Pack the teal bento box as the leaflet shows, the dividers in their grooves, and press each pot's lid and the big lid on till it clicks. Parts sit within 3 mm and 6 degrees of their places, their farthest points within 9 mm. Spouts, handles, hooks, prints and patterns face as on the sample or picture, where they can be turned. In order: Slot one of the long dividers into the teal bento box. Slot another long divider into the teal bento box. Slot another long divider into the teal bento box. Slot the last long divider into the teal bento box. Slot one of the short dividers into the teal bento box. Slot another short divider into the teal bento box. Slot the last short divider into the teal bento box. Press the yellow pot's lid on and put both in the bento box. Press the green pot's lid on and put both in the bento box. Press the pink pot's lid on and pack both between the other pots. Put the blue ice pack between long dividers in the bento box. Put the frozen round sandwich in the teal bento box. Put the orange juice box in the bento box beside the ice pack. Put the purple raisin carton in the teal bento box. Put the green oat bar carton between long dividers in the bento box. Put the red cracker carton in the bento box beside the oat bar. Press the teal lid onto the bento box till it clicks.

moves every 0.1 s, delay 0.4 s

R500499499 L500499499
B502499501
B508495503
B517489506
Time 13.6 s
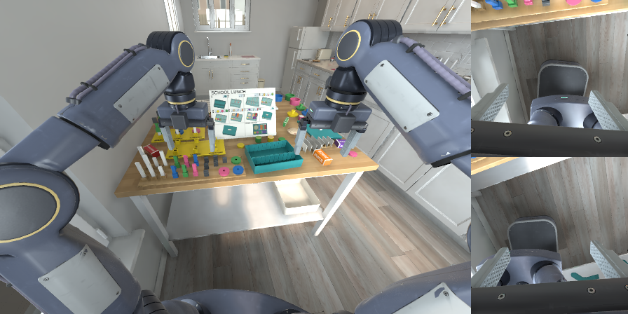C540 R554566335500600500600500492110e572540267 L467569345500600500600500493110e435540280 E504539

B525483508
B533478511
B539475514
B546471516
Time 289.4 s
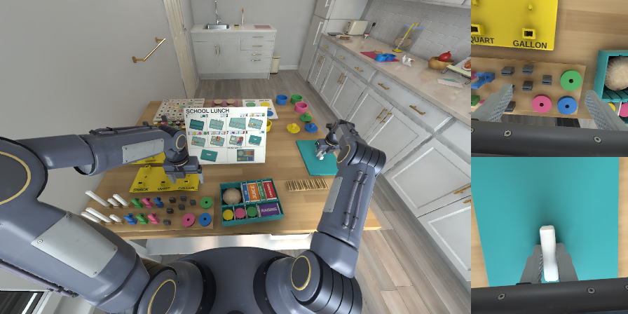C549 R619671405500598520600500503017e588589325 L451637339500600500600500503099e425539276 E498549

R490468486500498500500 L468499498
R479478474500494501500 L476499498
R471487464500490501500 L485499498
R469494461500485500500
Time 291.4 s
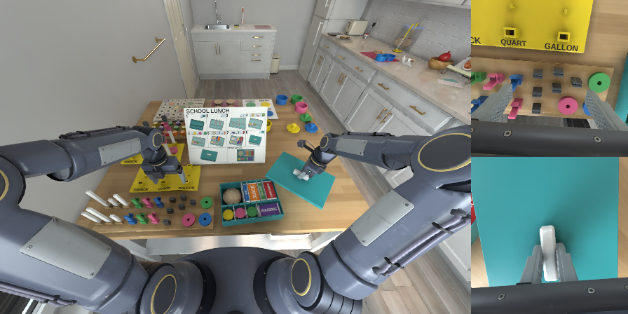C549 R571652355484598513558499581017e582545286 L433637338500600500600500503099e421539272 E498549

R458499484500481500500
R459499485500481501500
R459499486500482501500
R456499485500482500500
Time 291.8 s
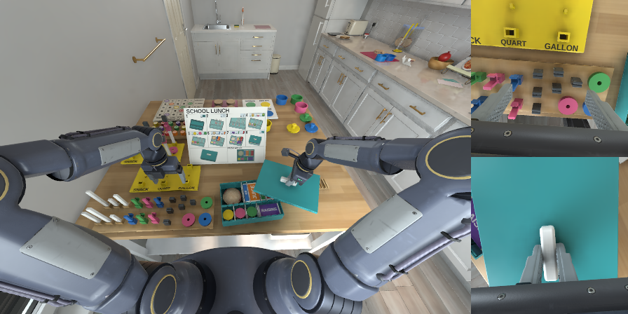C549 R555652347481598508535499594017e580544284 L433637338500600500600500503099e421539272 E498549

R453500485500483500500
R456503485500488500500
R461505487500493500500
R473506491500497501500
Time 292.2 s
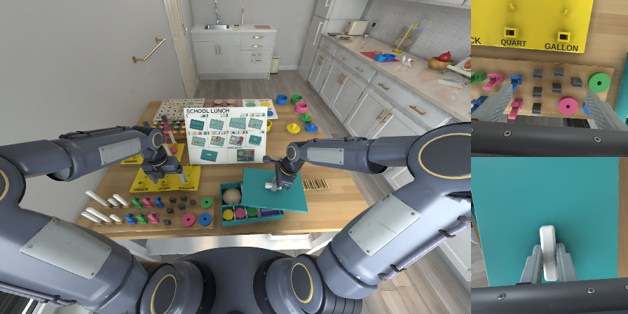C549 R537652341480598502508499600017e577543287 L433637338500600500600500503099e421539272 E498549

R485506495
R495504497
R499501499500500500500
R500499499
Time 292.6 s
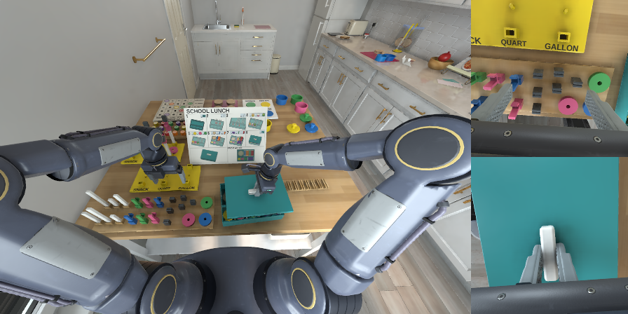C549 R521653335480598499490499599017e571544293 L433637338500600500600500503099e421539272 E498549

hold
hold
hold
R501499499
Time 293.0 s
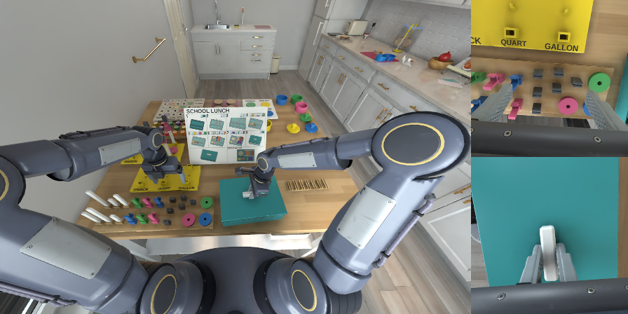C549 R514655334480598498488500599017e569545296 L433637338500600500600500503099e421539272 E498549

R502499499
hold
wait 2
R499502499
R499505499
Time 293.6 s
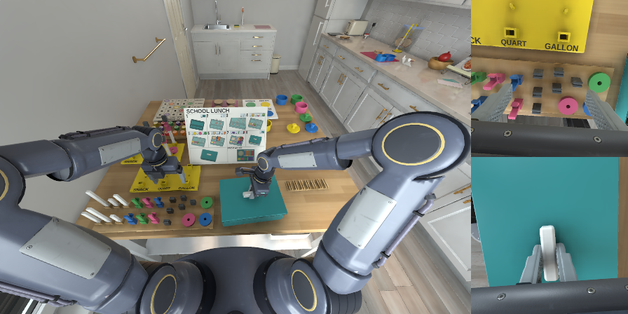C549 R515655334480598498488500599017e569545296 L433637338500600500600500503099e421539272 E498549

R499507499
R499507499
R500507499
R500506499
hold
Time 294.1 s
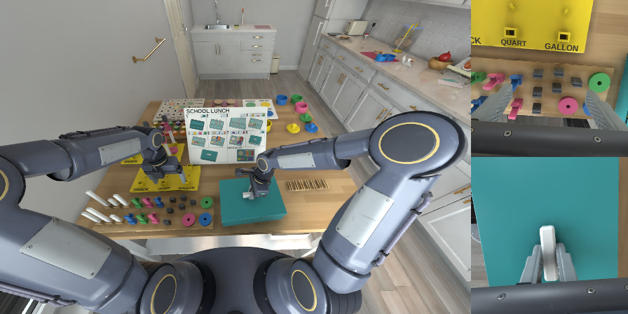C549 R515657334480598498488500599017e568545296 L433637338500600500600500503099e421539272 E498549

R501500499
hold
hold
R500502499500500499500
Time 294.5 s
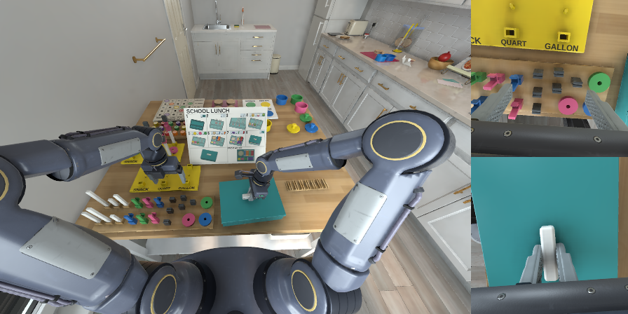C549 R514660333480598498488500599017e567546299 L433637338500600500600500503099e421539272 E498549

R500505499
R500508499
R500511499
R500514499
R500516499
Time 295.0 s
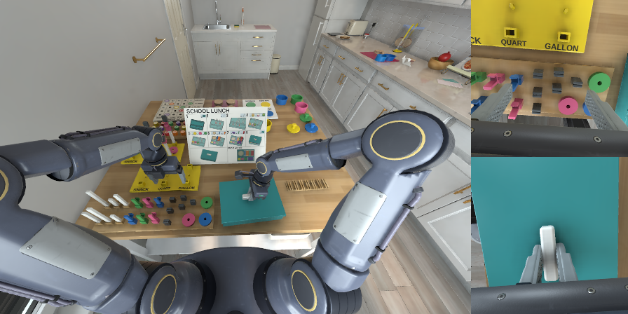C549 R514660334480598498488500599017e567546299 L433637338500600500600500503099e421539272 E498549

hold
hold
R500513499
R500509499
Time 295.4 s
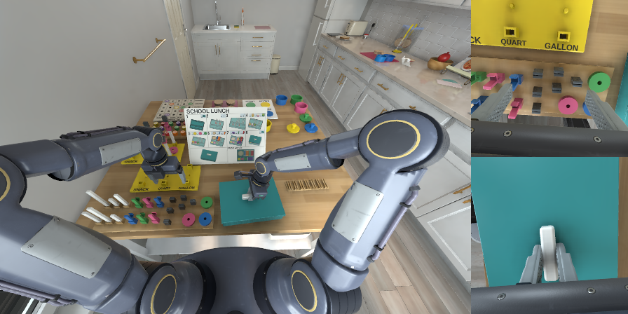C549 R514661334480598498488500599017e567547301 L433638339500600501600500503099e421539273 E498549

R501505499
R501501499
R501498499
R501497499
hold
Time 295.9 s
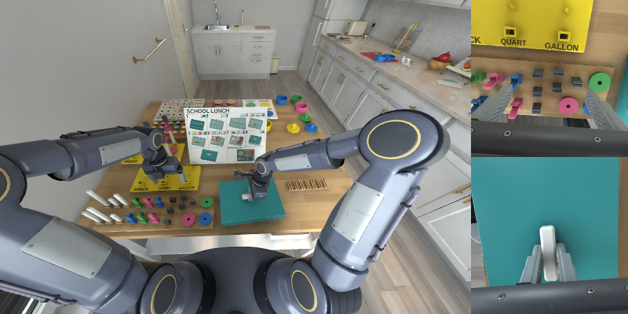C549 R514661334480598498488499599017e567547300 L433638339500600500600500503099e421539273 E498549

hold
hold
hold
R501499499500500500519
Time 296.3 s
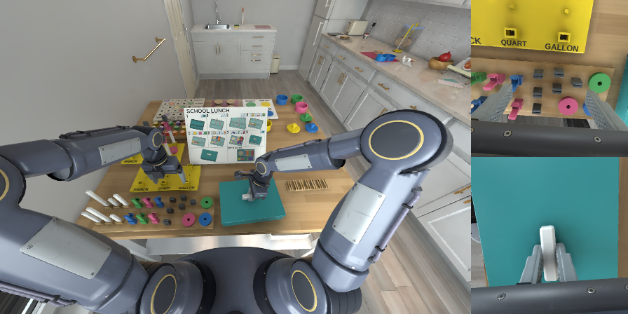C549 R514661333480598498488500599017e567546299 L433637338500600500600500503099e421539271 E498549

hold
hold
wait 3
R500499499500500500540
R500494499500500500540
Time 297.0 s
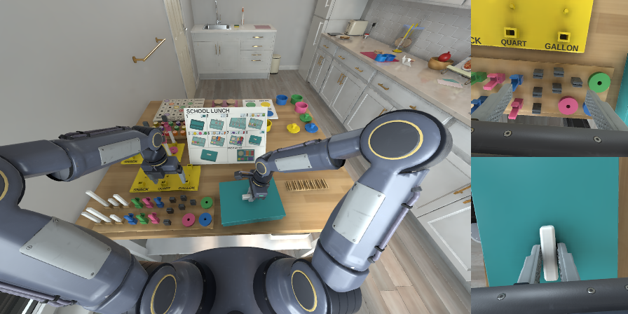C549 R514661333480598498488500599021e567547299 L433637338500600500600500503099e421539271 E498549

R500488499500500500540
R502477499500500500540
R505467499500500500533
R515462497
